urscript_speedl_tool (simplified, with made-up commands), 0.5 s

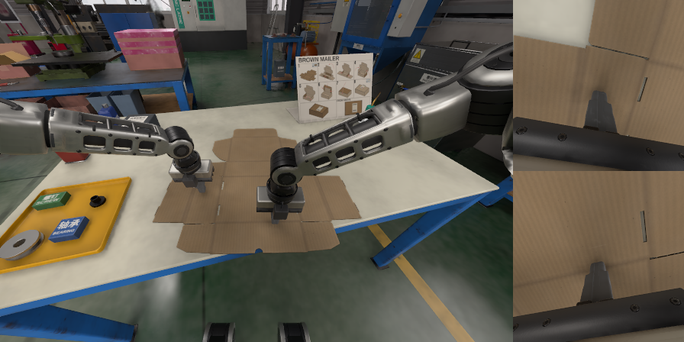R 53 433 265, -2 100 5, 100 2 0, 0. L -183 432 380, 2 98 17, 100 -2 0, 0. Base. Head 0 43. Camera 449, 0 68 73, 100 0 0

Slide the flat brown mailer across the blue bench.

right: speedl(in_tool([-0.014, -0.013, 0.001, 0.00, 0.00, 0.00]), a=5)
right: rq_move(254)
left: speedl(in_tool([-0.008, -0.011, -0.002, 0.01, -0.02, 0.00]), a=5)
left: rq_move(253)
set_base([0.000, 0.000, 0.000])
set_head([0.00, 0.00])
